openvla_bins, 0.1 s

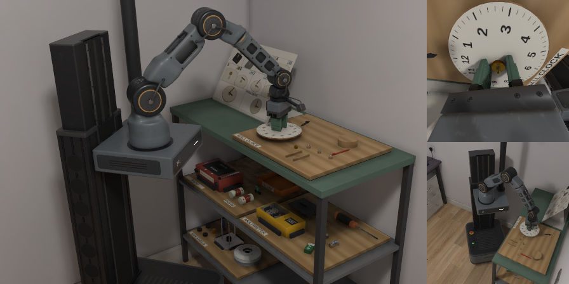R 245 -60 1937, 5 92 39, -59 34 -73, 31. Base. Camera 765, -4 -92 -39

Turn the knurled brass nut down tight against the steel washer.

128 129 128 126 86 111 0 128 128 128
